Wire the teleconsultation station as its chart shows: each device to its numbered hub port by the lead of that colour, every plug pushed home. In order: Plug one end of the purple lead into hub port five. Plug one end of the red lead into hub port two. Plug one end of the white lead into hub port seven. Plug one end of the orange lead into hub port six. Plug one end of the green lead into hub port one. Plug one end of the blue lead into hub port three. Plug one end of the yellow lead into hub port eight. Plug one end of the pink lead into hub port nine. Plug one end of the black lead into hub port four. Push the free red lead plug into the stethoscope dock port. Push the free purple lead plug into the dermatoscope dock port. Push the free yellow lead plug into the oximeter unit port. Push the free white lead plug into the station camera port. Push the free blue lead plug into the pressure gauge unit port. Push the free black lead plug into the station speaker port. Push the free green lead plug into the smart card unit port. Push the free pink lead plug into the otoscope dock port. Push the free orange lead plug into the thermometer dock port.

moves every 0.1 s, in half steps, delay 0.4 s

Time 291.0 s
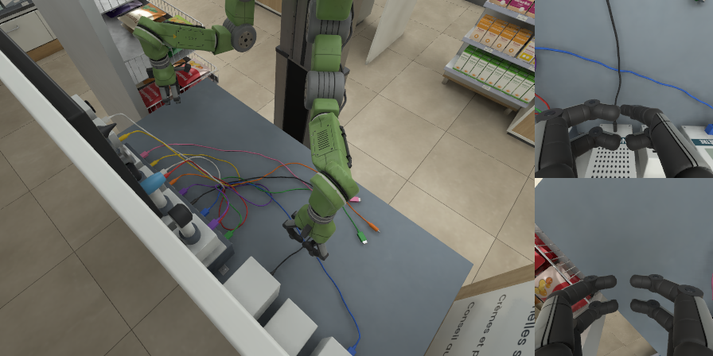C558 R419687450500600500520500402015t519484630i518516630m482516631r482484631e480649489 L531682311488598487573500432000t500501646i518488609m482489608r482511608e541629395

L596518551
L596518551
L596518551
L584522545
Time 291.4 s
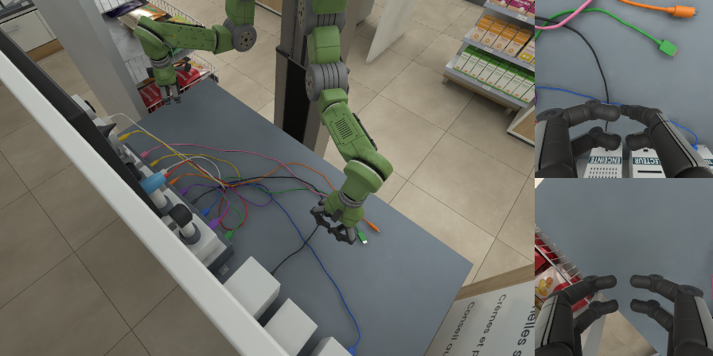C558 R419687450500600500520500402015t519484630i518516630m482516631r482484631e480649489 L550685322488598487573500432000t500500646i518488608m482489608r482511608e544630404

L566526534
L543522521
L519512510
hold
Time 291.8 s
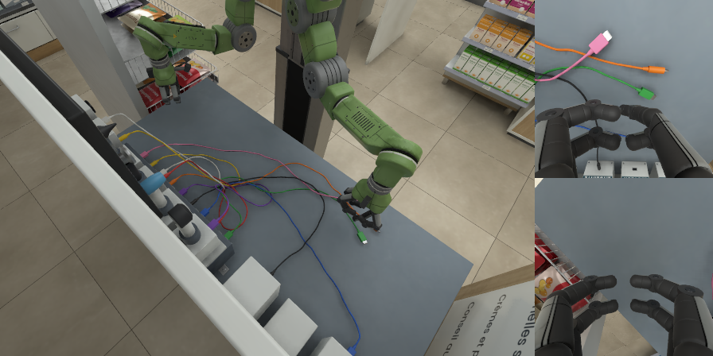C558 R419687450500600500520500402015t519484630i518516630m482516631r482484631e480649489 L570689332488598487573500432000t500500646i518489608m482489608r482511608e544630409

hold
hold
hold
L493516495
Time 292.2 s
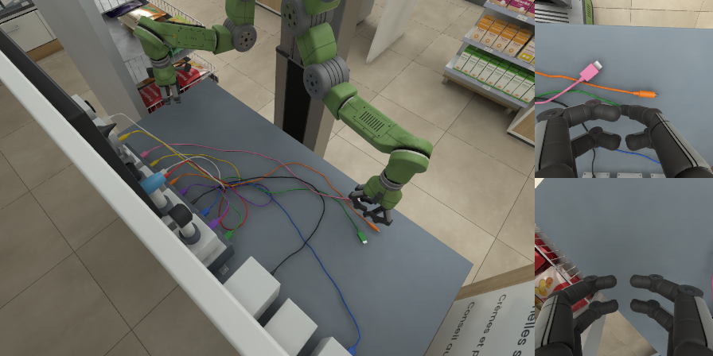C558 R419687450500600500520500402015t519484630i518516630m482516631r482484631e480649489 L577692336488598487573500432000t500500646i518489608m482489608r482511608e544631410

L488532489
L487538487
L492534491
L496526498
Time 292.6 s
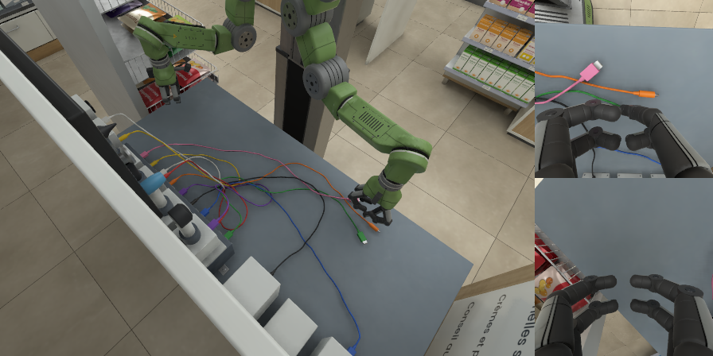C558 R419687450500600500520500402015t519484630i518516630m482516631r482484631e480649489 L577693336488599487573500432000t500500646i518489608m482489608r482511608e544631410

L496516498
L485506484
L469504466
L459502453t500502501
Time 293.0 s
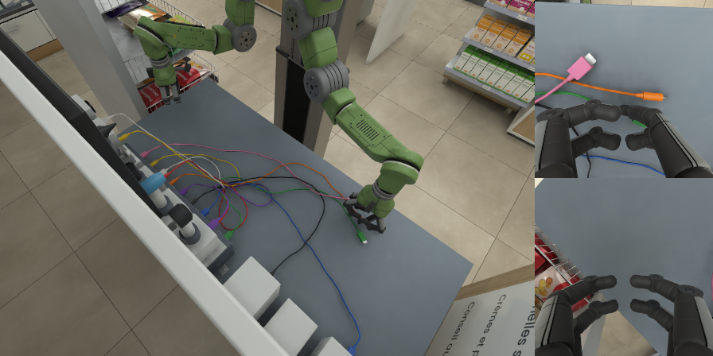C558 R419687450500600500520500402015t519484630i518516630m482516631r482484631e480649489 L575700333488599488573500432000t500500646i518489608m482489608r482511608e545633408

Re500502500 L454502450t500503502e506494472
L455502449498502501500
L460500455t500504502
L477488475
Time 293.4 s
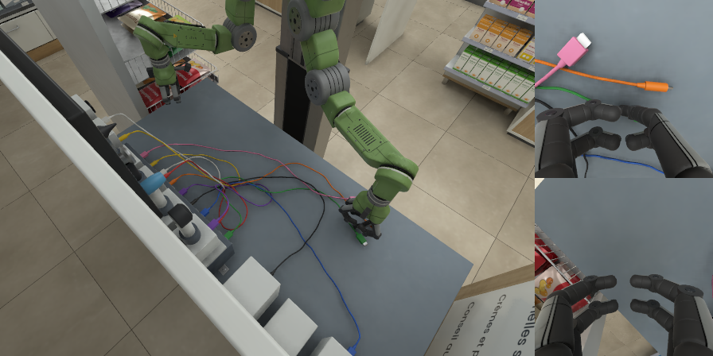C558 R419687450500600500520500402015t519484630i518516630m482516631r482484631e480649489 L570702328489599488573500432000t500498645i518489608m482489608r482511608e545634406

L496476498t500505502
L512464524t500501501
L525462549t500499500
L537472570t500498499
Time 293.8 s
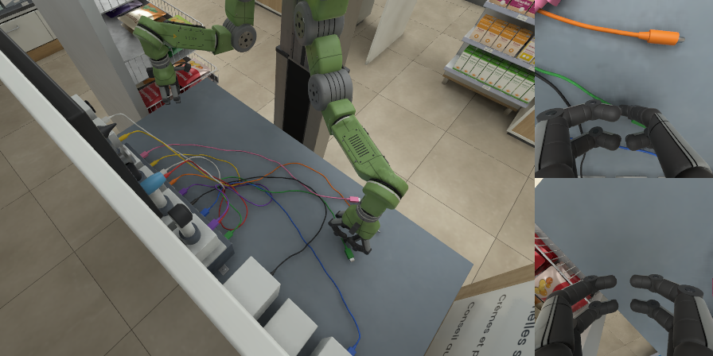C558 R419687450500600500520500402015t519484630i518516630m482516631r482484631e480649489 L562701318488599488573500431000t500499646i518489608m482489608r482511608e546633400

L542484582
L544496585
L542504579
L534516563
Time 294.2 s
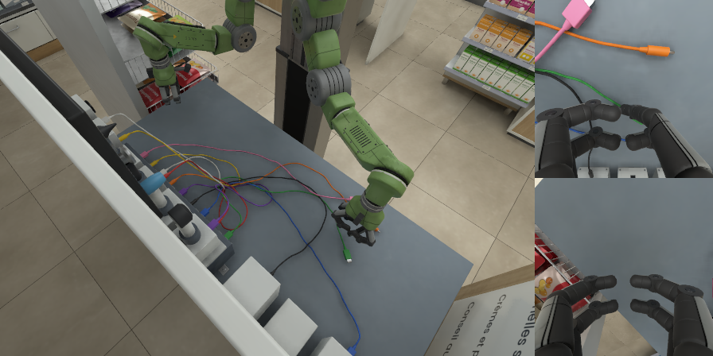C558 R419687450500600500520500402015t519484630i518516630m482516631r482484631e480649489 L565695325488598487573500431000t500501648i518489608m482489608r482511608e545632404

L524524545
L515530524
L506532511
L501524502
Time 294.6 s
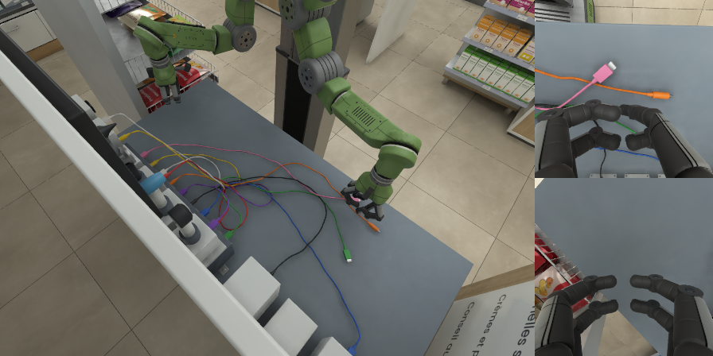C558 R419687450500600500520500402015t519484630i518516630m482516631r482484631e480649489 L573694342488598486573500431000t500500647i518489608m482489608r482511608e541631415

L499516498
L490506488
L475504476
L466504468
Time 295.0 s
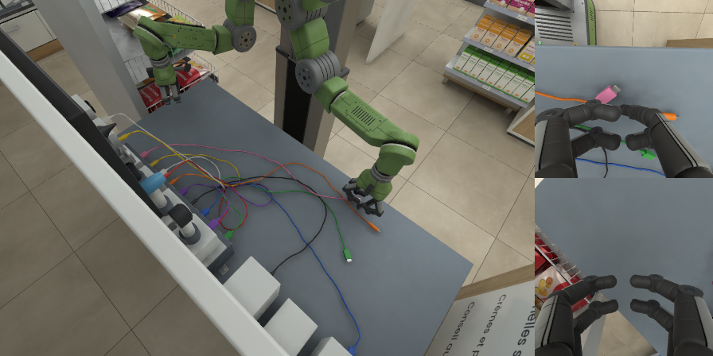C558 R419687450500600500520500402015t519484630i518516630m482516631r482484631e480649489 L576700346488598487573500431000t500500647i518489608m482489608r482511608e540632417

L464502465t500502501
L466502465
L469500469t500503502
L481488480t500504502
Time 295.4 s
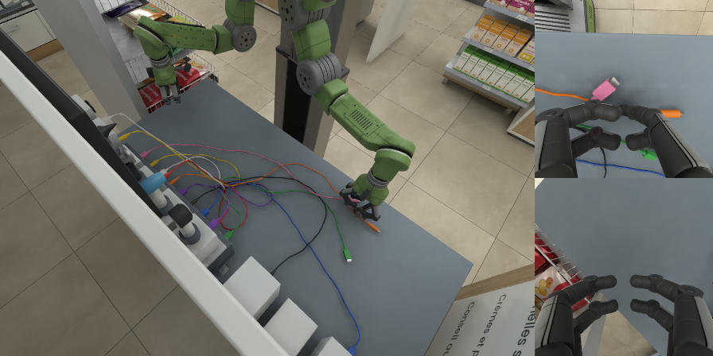C558 R419687450500600500520500402015t519484630i518516630m482516631r482484631e480649489 L573702342488598487573500431000t500498646i518489608m482489608r482511608e540633416

L492474494
L500456500t500501500
L501448502t500499500
L501460502t500498499
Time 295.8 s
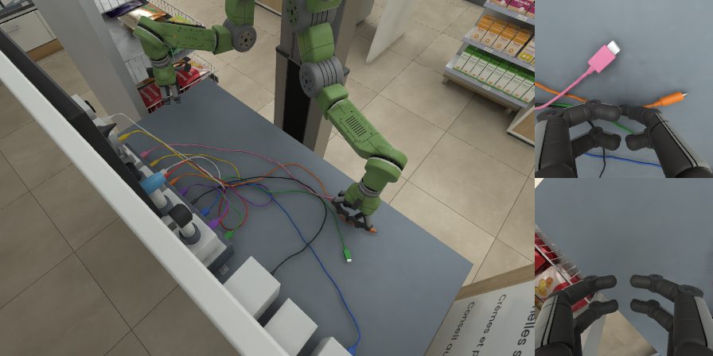C558 R419687450500600500520500402015t519484630i518516630m482516631r482484631e480649489 L566701335488599488573500431000t500499647i518489608m482489608r482511608e542634413

L501482502
L500496500
hold
hold
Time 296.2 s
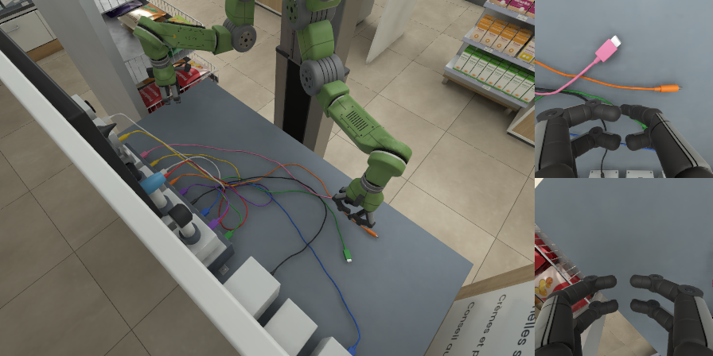C558 R419687450500600500520500402015t519484630i518516630m482516631r482484631e480649489 L566692335488598487573499431000t500501647i518489608m482489608r482511608e542632414

hold
hold
hold
Lt501504502i500499504m500499504r500501504
